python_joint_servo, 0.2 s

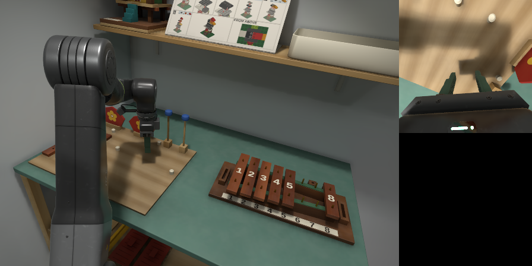R joints -27 35 75 0 71 -96, 560 188 76, 0 -1 -100, 84 55 0, 46. Torso joints 264. Base. Camera -81 -255 606, 80 30 -51, 40 -91 9
arm.servo_j([-0.471, 0.606, 1.301, 0.003, 1.234, -1.683])
arm.gripper.move(0.046)
torso.move(0.264)
base.move(0.000, 0.000, 0.000)

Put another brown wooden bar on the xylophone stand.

arm.servo_j([-0.559, 0.639, 1.257, 0.010, 1.241, -1.832])
